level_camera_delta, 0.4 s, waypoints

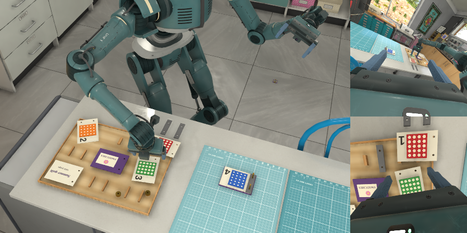R -86 1084 810, 5 94 33, 99 1 -16, 94. L 431 849 1136, -61 7 -79, -76 -32 56, 110. Base. Camera 1136, 0 74 67, 100 0 0

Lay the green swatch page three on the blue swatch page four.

R496523503500500500492 L500500500 B500500500
